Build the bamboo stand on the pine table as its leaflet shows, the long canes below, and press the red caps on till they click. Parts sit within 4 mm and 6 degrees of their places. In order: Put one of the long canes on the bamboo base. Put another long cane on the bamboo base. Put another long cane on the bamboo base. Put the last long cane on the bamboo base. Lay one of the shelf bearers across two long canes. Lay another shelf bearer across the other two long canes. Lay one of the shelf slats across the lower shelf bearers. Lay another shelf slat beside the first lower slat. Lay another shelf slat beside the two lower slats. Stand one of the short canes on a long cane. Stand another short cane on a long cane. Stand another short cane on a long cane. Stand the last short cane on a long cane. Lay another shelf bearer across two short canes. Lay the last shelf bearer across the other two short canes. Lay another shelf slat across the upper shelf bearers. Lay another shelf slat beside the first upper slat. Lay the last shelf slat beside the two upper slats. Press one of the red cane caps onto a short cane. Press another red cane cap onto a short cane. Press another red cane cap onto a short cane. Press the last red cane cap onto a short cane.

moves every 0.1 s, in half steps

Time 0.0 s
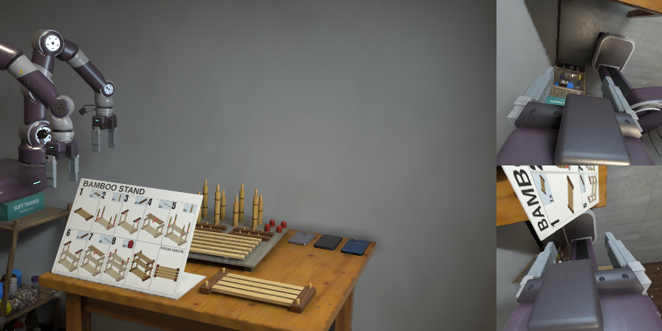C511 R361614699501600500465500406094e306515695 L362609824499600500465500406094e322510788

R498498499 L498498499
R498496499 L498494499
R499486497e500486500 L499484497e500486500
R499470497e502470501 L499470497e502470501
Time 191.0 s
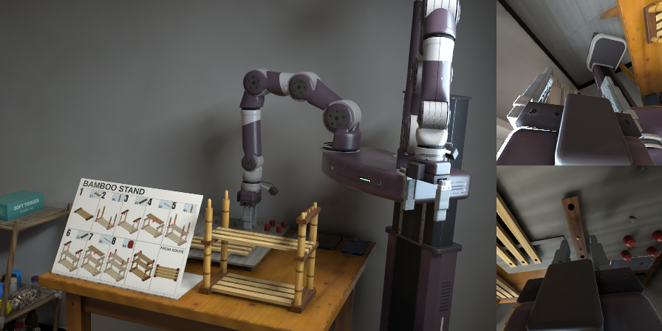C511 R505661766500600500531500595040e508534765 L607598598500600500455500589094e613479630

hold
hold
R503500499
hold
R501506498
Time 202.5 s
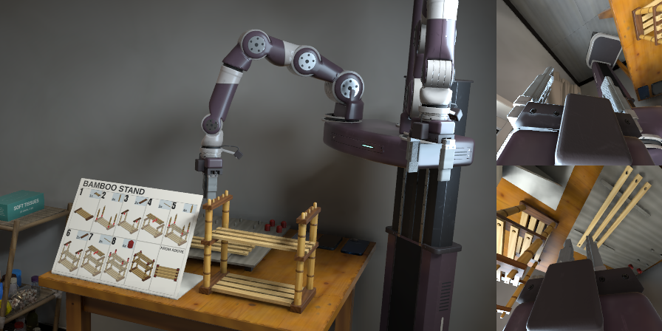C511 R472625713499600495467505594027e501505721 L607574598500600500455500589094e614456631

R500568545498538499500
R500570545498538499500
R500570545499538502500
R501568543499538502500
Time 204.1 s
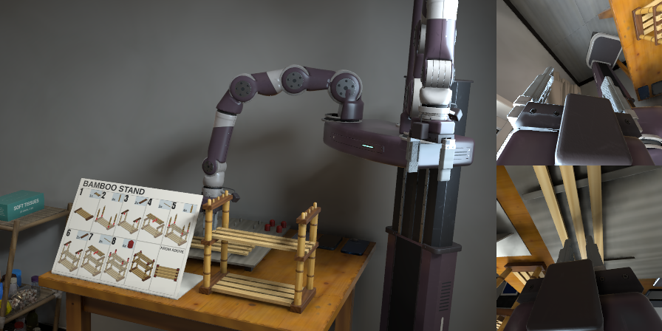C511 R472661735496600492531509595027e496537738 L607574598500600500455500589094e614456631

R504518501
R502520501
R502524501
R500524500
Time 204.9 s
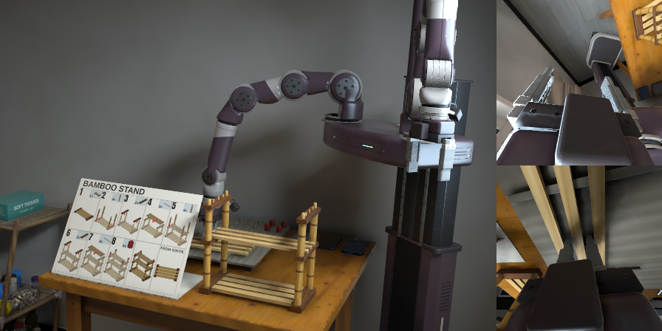C511 R472669735496600492530509595027e496546738 L606574598500600500455500589094e614456631

hold
R502498501500500500473
hold
hold
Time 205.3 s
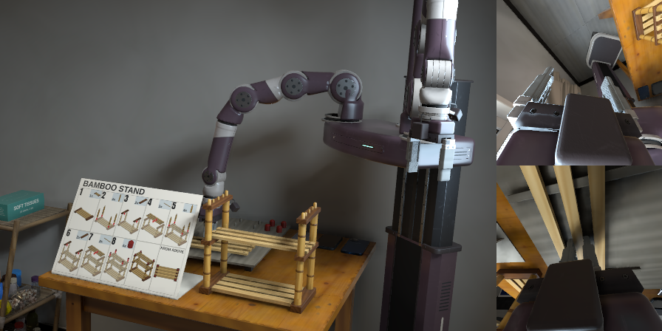C511 R471669735496600492530509595017e497546738 L607574598500600500455500589094e614456631

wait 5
R503496499
hold
hold
hold
R502472501
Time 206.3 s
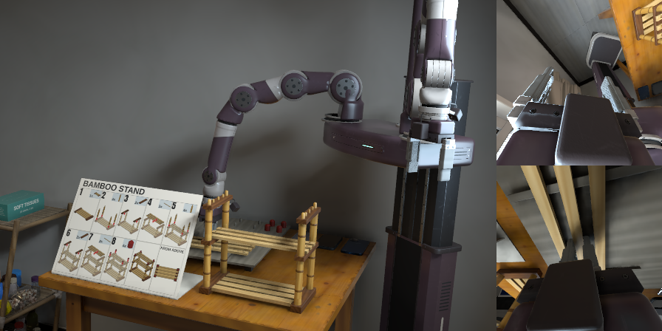C511 R472669735496600492530509595017e496546738 L607574598500600500455500589094e614456631

R502446501
R503422499
R507410494
R515402478
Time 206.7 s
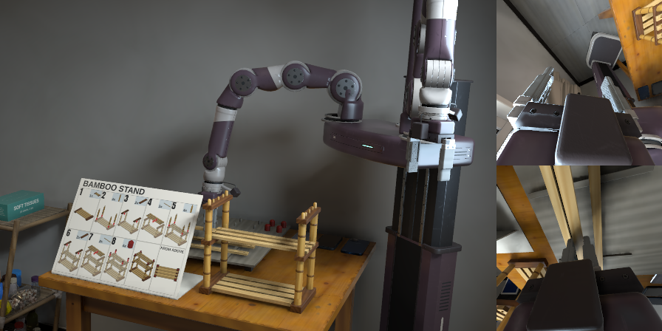C511 R471654735495600492530509595017e496530737 L607574598500600500455500589094e614456631

R527406461
R536416443501502498500
R542424433
R546428430501500496500
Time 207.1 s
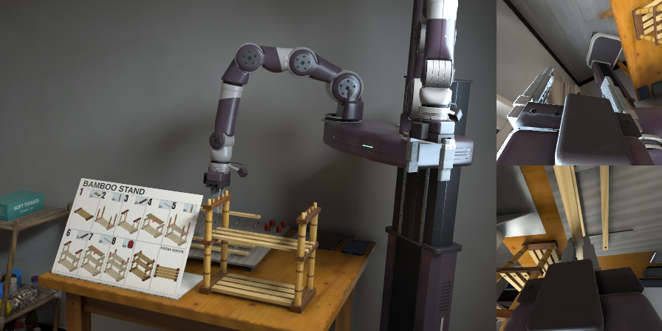C511 R478636724495600493531508595017e499511728 L607574598500600500455500589094e614456631

R546430428501500496500
R547432426501502498500
R545432425501502498500
R545432427501502496500
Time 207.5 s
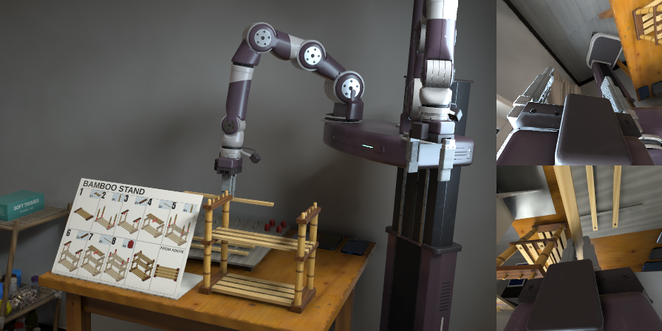C511 R486623710496600494532507595017e507496715 L607574598500600500455500589094e614456631

R546434428
R548438424503500499500
R550444423503502497500
R554456420
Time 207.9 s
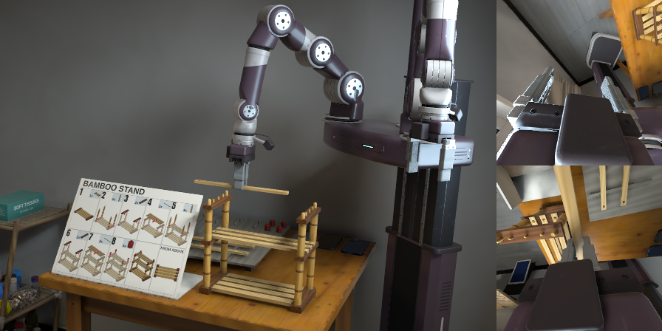C511 R497608691497600497533504594017e518485703 L607575598500600500455500589094e614456631

R557468417501502496500
R561486416503502497500
R563502419503504497500
R554516435
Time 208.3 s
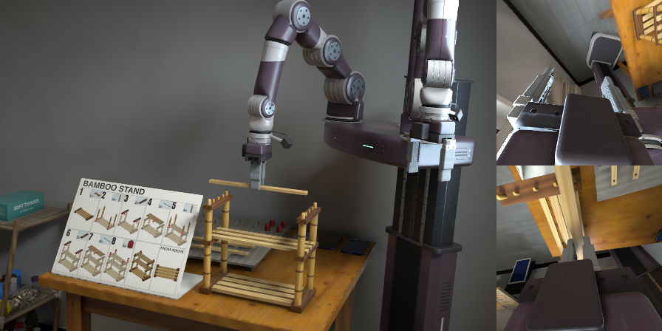C511 R509605673499600499535501594017e529483691 L607575598500600500455500589094e614456631

R541520453501502498500
R524514477
hold
hold
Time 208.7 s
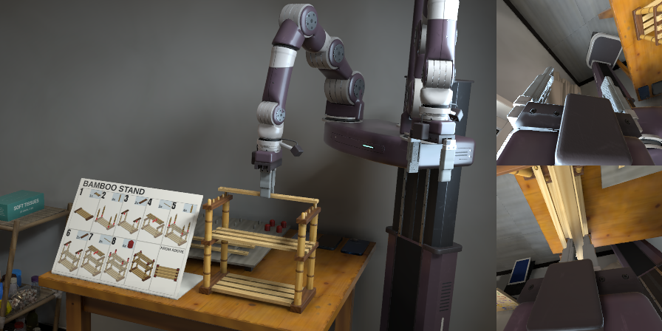C511 R515608666499600500536500593017e532485685 L607575598500600500455500589094e614456631

hold
hold
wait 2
R499498502
hold
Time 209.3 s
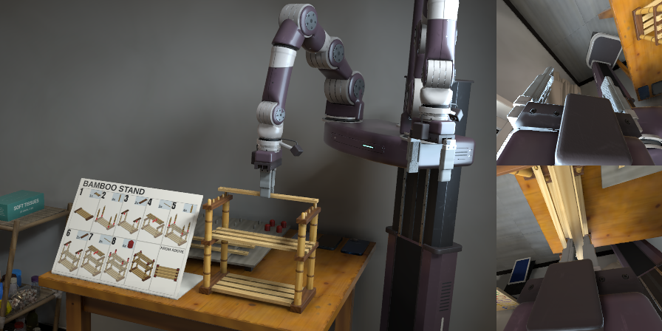C511 R514608666500600500536500593017e532485685 L607575598500600500455500589094e614456631

hold
hold
R500502504497500501500
R500504504495500502500
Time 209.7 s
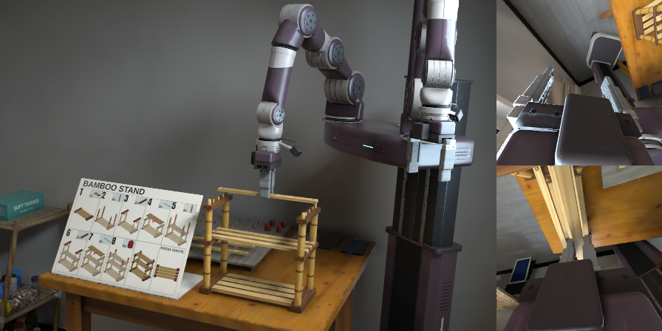C511 R514608667499600499536502593017e532486685 L607575598500600500455500589094e614456631

R501504503495498502500
R501506503497500503500
R501508503
R503508503
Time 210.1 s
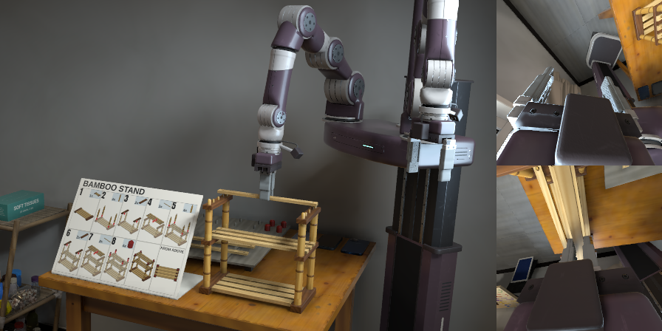C511 R514610667498600497536504593017e531486685 L607575598500600500455500589094e614456631

R503510503
R501512503
R501512503
R501510503
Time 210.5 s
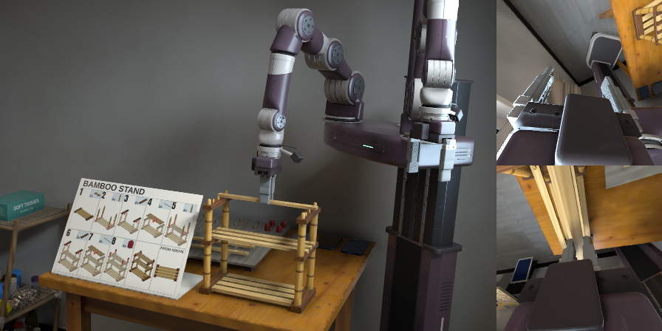C511 R514613667498600497536504593017e530489684 L607575598500600500455500589094e614456631

hold
R501500503
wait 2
R501500503500498500521
hold
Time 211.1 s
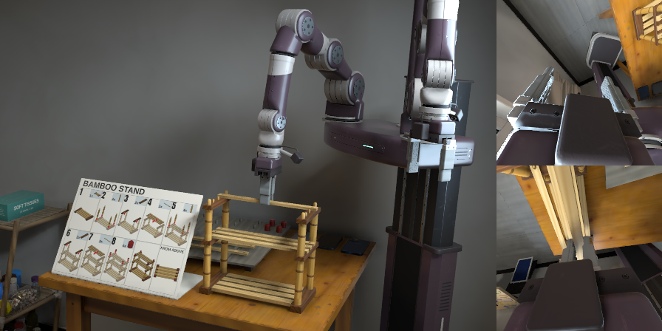C511 R514613667497600497536504593022e530489683 L607575598500600500455500589094e614456631

R499500502500500500500
hold
R501486503
R503464503
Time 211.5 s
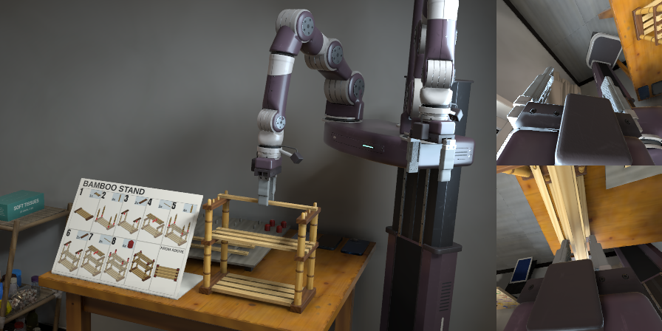C511 R514613667498600497536504593038e530489684 L607575598500600500455500589094e614456631

R501454509
R497464518
R490484539497500501500
R480508565497498501500
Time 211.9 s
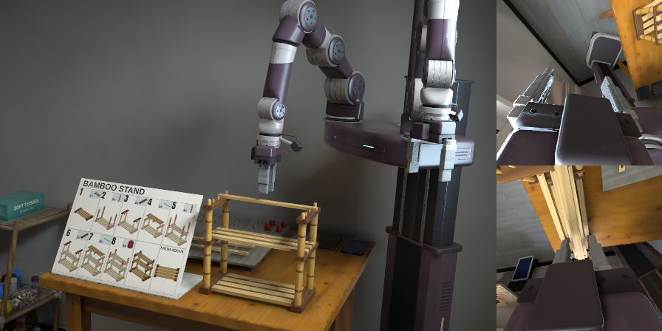C511 R513605671497600496536505593038e531482689 L607575598500600500455500589094e614456631

R475522578497498501500
R476524574497498501500
R478524569497498503500
R473532573497498503500
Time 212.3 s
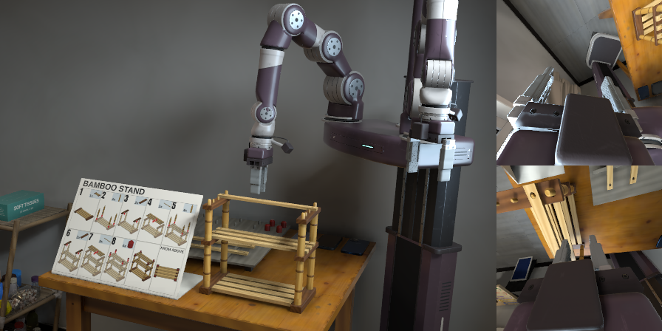C511 R508610686496600494534507594038e525486699 L606575598500600500455500589094e614456631

R468544580499498504500
R459554576499498504500
R451560569499498504500
R447564561499498504500
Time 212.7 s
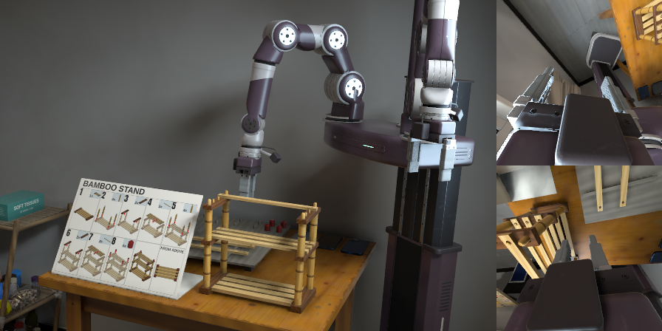C511 R499622702495600492532509594038e520498713 L607574598500600500455500589094e614456631

R445568556
R444570552499500504500
R444572547
R443570545499500504500
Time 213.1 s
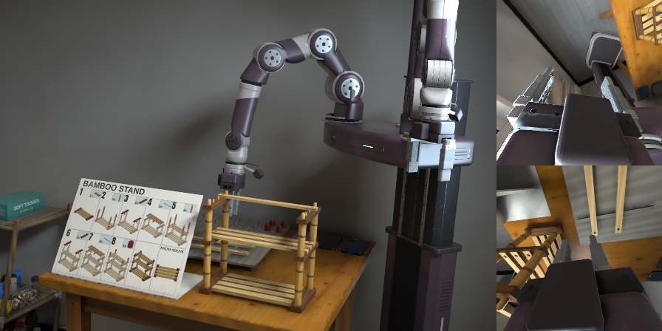C511 R487637713494599491532511594038e513514722 L607574598500600500455500589094e614456631

R441572544499498504500
R441574542499498504500
R442572540
R450562537499500504500
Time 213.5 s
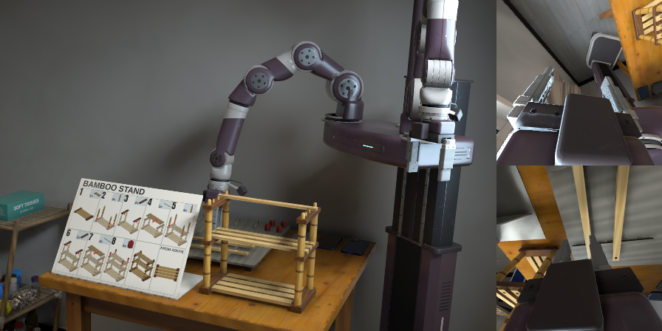C511 R474653722493599489530512594038e506532729 L607574598500600500455500589094e614456631

R461548530
R477528517
R492510505
hold
